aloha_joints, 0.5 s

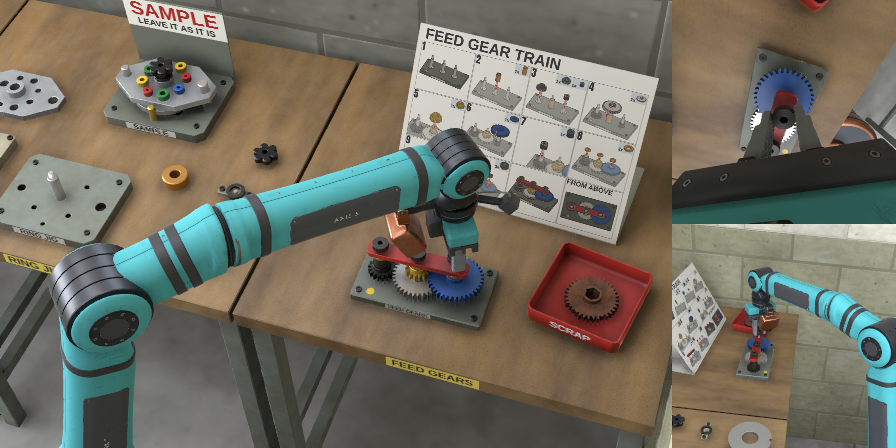R joints 44 9 89 0 82 -165, 559 -475 109, 0 0 -100, -86 -52 0, 27. Camera -524 -809 1565, 57 29 -77, 36 -93 -8
[0.762, 0.152, 1.546, 0.000, 1.437, -2.875, 0.24]

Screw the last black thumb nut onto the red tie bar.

[0.762, 0.152, 1.555, 0.000, 1.429, -2.929, 0.21]
